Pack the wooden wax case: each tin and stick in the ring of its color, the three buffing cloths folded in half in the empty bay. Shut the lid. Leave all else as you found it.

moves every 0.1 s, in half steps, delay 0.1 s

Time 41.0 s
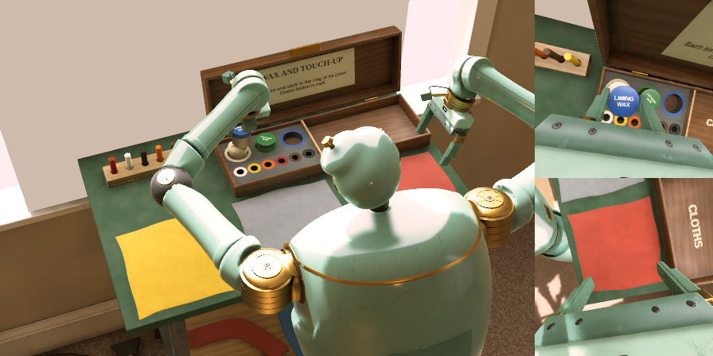C546 R591839602468594488466500594110e667817578 L477842625485591539594500535048e442813546

L594496541
L588498539
L579498534
L567500528
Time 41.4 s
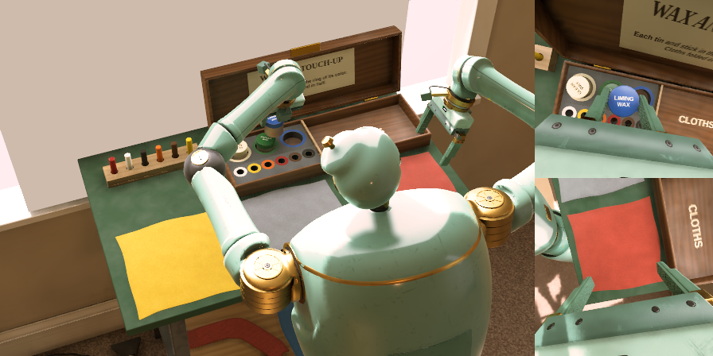C546 R591839602468594488466500594110e667817578 L498842634485591538594500535048e459811557

L546508519
L529516514
L515526507
L508532502
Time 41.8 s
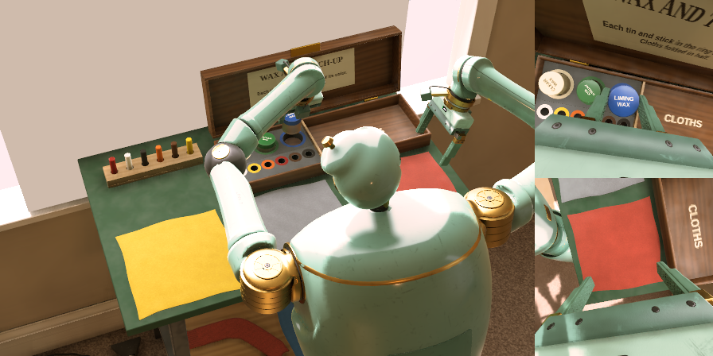C546 R591839602468594488466500594110e667817578 L507845638485591539594500535048e470811562

L503528499
L501518498
L501508498
L501502498
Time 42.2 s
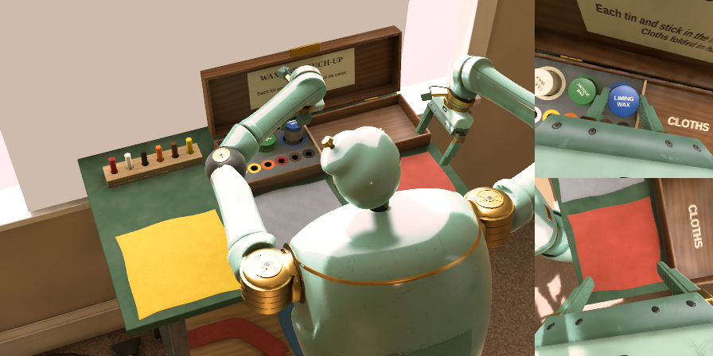C546 R591839602468594488466500594110e667817578 L508851638486591539594500535048e471815562

hold
hold
L498504499
L498512499
L499516497
